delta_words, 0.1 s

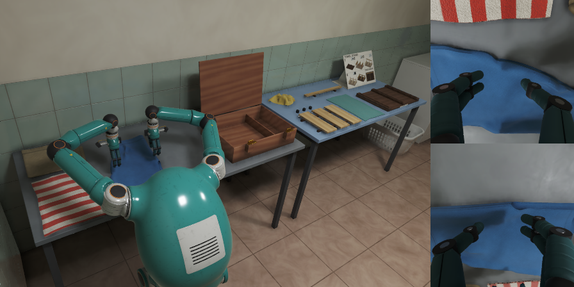R -258 1062 1494, 0 100 2, 47 1 -88, 63, tips 0 -41 146, 12 40 146, -12 40 147. L -445 1071 1386, 0 100 -1, -47 1 88, 64, tips 0 41 146, 12 -40 147, -12 -40 146. Base. Camera 1153, 4 55 83, 100 -8 0

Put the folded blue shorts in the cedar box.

R near 1 tipaway 0 open 1t500499500i500501500m500501500 L near 1 tipaway 0 open 1t500500500i500499500m500499500 B501495516
